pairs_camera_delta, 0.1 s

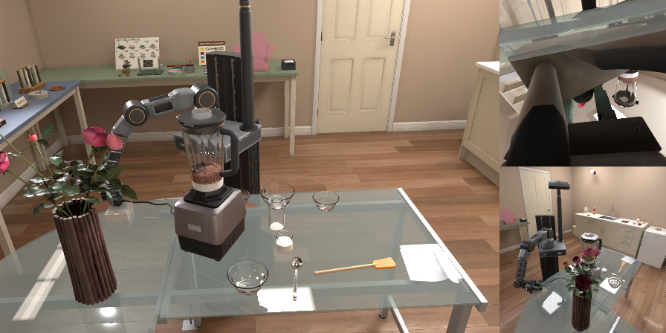R -559 136 1653, 53 41 -74, 85 -25 46, 34. Base. Camera 927, -3 -89 -45

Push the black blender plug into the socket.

position x=+0 y=+3 z=+1 rotation rx=+0.0 ry=+0.1 rz=+0.0 grip=-33 | base forward=+0 left=+0 turn_left=+0.0
